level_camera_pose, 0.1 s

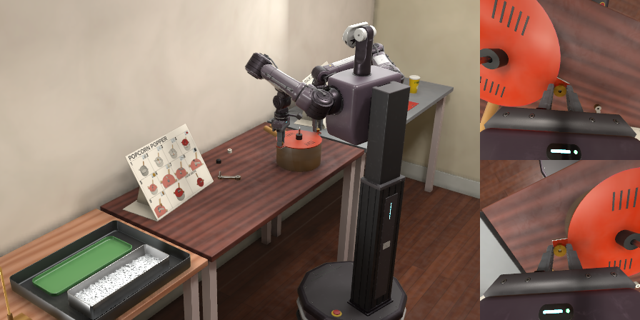R 386 1218 2917, 0 100 0, -81 0 -58, 25. L 193 1218 2750, 0 100 0, -42 0 -91, 24. Base. Camera 2146, 0 43 90, 100 0 0
R596805979500600500419500442025 L548804937500600500458500409024 B500500500

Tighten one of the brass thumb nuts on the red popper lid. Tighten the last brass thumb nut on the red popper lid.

R597804979500600500419500442036 L548805937499600500458500409036
